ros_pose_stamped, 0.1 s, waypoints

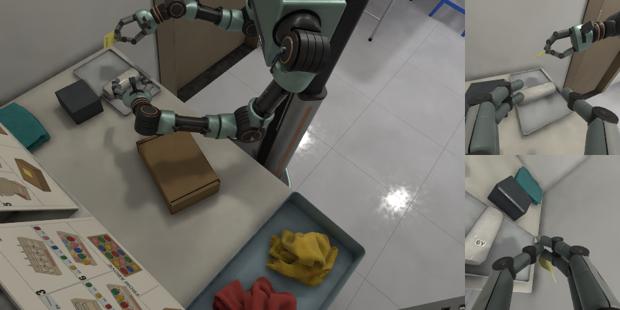R 569 -210 176, 89 23 -39, 45 -40 80, 0, tips 0 -6 145, 12 4 146, -12 2 145. L 530 11 176, 25 -92 -31, -97 -26 0, 59, tips 0 39 146, 12 -37 146, -12 -37 146. Base. Camera 418 832 1080, -18 -48 -86, -98 15 12
right_pose: {position: {x: 0.5693, y: -0.2102, z: 0.1763}, orientation: {x: 0.663, y: 0.506, z: 0.509, w: 0.213}}
right_gripper: {position: 0.0000}
right_thumb: {thumb_x: 0.0000, thumb_y: -0.0063, thumb_z: 0.1448}
right_index: {index_x: 0.0115, index_y: 0.0038, index_z: 0.1458}
right_middle: {middle_x: -0.0115, middle_y: 0.0025, middle_z: 0.1447}
left_pose: {position: {x: 0.5304, y: 0.0113, z: 0.1758}, orientation: {x: 0.643, y: -0.493, z: 0.465, w: 0.358}}
left_gripper: {position: 0.0588}
left_thumb: {thumb_x: 0.0000, thumb_y: 0.0387, thumb_z: 0.1455}
left_index: {index_x: 0.0115, index_y: -0.0372, index_z: 0.1462}
left_middle: {middle_x: -0.0115, middle_y: -0.0372, middle_z: 0.1463}
base: {forward: 0.0000, left: 0.0000, turn_left: 0.000}

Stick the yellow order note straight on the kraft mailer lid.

right_pose: {position: {x: 0.5691, y: -0.2107, z: 0.1763}, orientation: {x: 0.662, y: 0.506, z: 0.509, w: 0.214}}
right_thumb: {thumb_x: 0.0000, thumb_y: 0.0038, thumb_z: 0.1398}
right_index: {index_x: 0.0115, index_y: -0.0052, index_z: 0.1415}
right_middle: {middle_x: -0.0115, middle_y: -0.0103, middle_z: 0.1369}
left_pose: {position: {x: 0.5301, y: 0.0109, z: 0.1759}, orientation: {x: 0.641, y: -0.491, z: 0.468, w: 0.358}}
left_gripper: {position: 0.0593}
left_thumb: {thumb_x: 0.0000, thumb_y: 0.0397, thumb_z: 0.1455}
left_index: {index_x: 0.0115, index_y: -0.0380, index_z: 0.1468}
left_middle: {middle_x: -0.0115, middle_y: -0.0385, middle_z: 0.1468}
base: {forward: -0.0103, left: 0.0156, turn_left: 0.021}
